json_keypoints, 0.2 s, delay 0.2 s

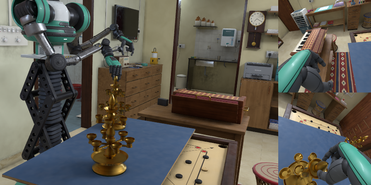R 369 97 332, 1 1 -100, 87 -50 0, 16, tips 16 25 124, 16 67 125, 7 45 63, -10 43 56, -22 42 51. L 279 462 461, 16 -33 -93, -91 -42 -1, 28, tips 15 -17 124, 15 -76 126, 7 -43 74, -10 -40 66, -22 -39 60. Base. Camera 1073 -1378 581, -34 92 -20, 93 36 6
{"right": {"points": [367.5, 95.0, 451.6, 353.3, 105.6, 331.5, 384.7, 87.6, 331.7], "thumb": [15.7, 24.8, 124.4], "index": [16.1, 67.3, 125.1], "middle": [6.8, 44.8, 63.0], "ring": [-9.8, 42.6, 55.6], "little": [-22.0, 41.6, 51.0]}, "left": {"points": [259.9, 500.9, 572.9, 257.0, 451.5, 460.9, 300.6, 471.8, 461.2], "thumb": [15.1, -16.6, 124.3], "index": [15.0, -76.4, 125.6], "middle": [6.7, -43.2, 73.6], "ring": [-10.1, -40.1, 66.0], "little": [-21.7, -38.8, 59.5]}, "base": [0.0, 0.0, 0.000]}

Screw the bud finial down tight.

{"right": {"points": [367.6, 95.1, 451.3, 352.7, 106.1, 331.3, 385.3, 87.3, 331.4], "thumb": [16.2, 24.4, 123.5], "index": [16.1, 69.1, 125.1], "middle": [6.8, 44.9, 63.0], "ring": [-10.7, 42.3, 55.8], "little": [-21.6, 41.6, 51.0]}, "left": {"points": [260.1, 500.9, 572.8, 257.0, 451.3, 460.9, 301.1, 471.9, 461.1], "thumb": [15.1, -16.7, 124.3], "index": [15.0, -76.2, 125.5], "middle": [6.7, -43.5, 73.4], "little": [-21.2, -39.1, 58.9]}, "base": [0.0, 0.1, 0.000]}
